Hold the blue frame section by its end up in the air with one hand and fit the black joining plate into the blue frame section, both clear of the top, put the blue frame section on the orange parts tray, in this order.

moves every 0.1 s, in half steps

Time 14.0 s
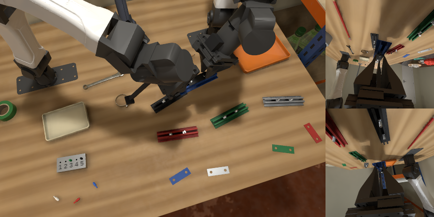C568 R510633318561573530458499591015 L526631327450582474552505415019

hold
L504512500
hold
hold
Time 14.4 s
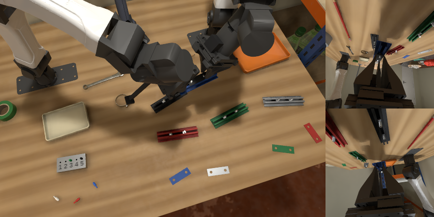C568 R510633318561573530458499591015 L526631327450583474552505415019

hold
hold
hold
hold
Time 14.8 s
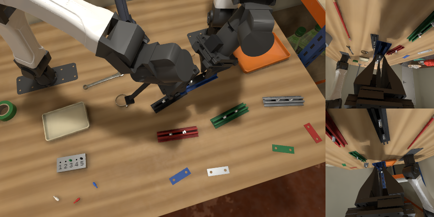C568 R510633318561573530458499591015 L526631327450583474552505415019

L502508501499498497500
L499510502496498499500
L499512502
L499514502
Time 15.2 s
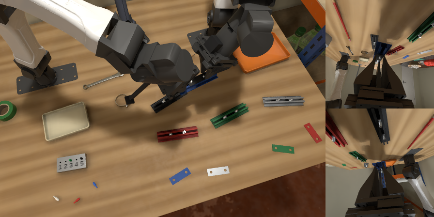C568 R510633318561573530458499591015 L526632327450583474553505415019

L499518502499498497500
L499520502503498497500
L501520503
L502520501
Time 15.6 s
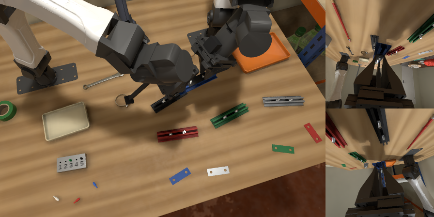C568 R510634318561574530458498591015 L526633327450582473553504415019

hold
hold
hold
hold
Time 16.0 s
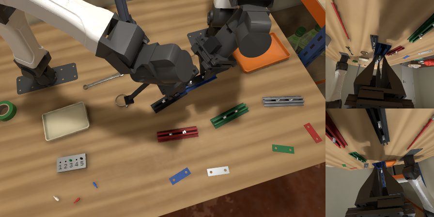C568 R510634318561574530458498591015 L526633327450582473553504415019

L503516503
hold
hold
L501514503503498497517
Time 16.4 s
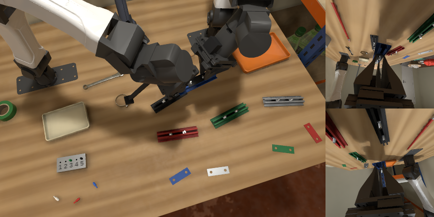C568 R510634318561574530458498591015 L526633327450582473553504415019

L499514502503498499500
hold
L500508500503500499500
L511492504500502496500
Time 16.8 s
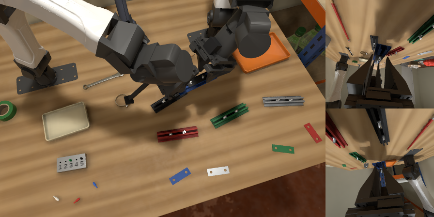C568 R510634318561574530458498591015 L526633327450583473553504415036

L525478508499502493500
L535482514503504488500
L545488518507506483500
L539504516506508481500
